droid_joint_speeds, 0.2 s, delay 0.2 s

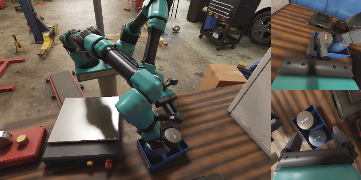R joints -17 71 34 9 61 122, 862 38 963, 20 52 -83, 94 -35 0, 94. L joints -13 48 101 31 -47 144, 768 149 946, 95 7 -30, 7 -100 1, 14. Camera 1082 -161 1431, -69 29 -66, 36 93 3

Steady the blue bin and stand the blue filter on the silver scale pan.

[0.04, -0.03, 0.21, 0.03, -0.17, -0.08, 0.00, 0.06, 0.20, -0.10, -0.12, -0.07, 0.10, 0.86]
